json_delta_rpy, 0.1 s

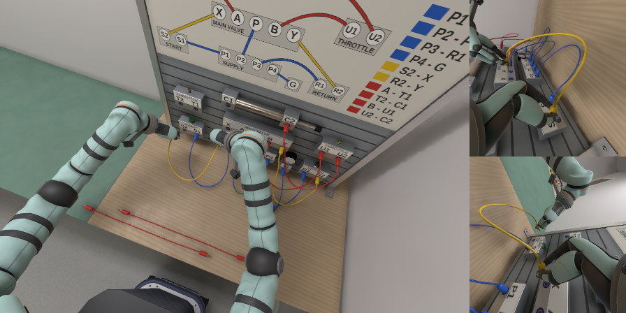R 688 -27 208, 51 2 -86, 14 98 10, 2, tips 13 28 104, 13 49 106, 5 38 53. L 689 157 133, 51 14 -85, -15 99 7, 2, tips 12 -30 104, 14 -50 106, 5 -37 53. Base. Camera 302 -142 809, 50 8 -86, 33 -94 11

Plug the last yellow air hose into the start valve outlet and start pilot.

{"right": {"position": {"x": 4.6, "y": 0.6, "z": -4.6}, "rotation": {"roll": -0.3, "pitch": -0.7, "yaw": 1.6}, "grip": 0.01}, "left": {"position": {"x": 4.0, "y": -2.3, "z": -10.8}, "rotation": {"roll": -0.3, "pitch": -0.8, "yaw": -2.4}, "grip": 0.00}}
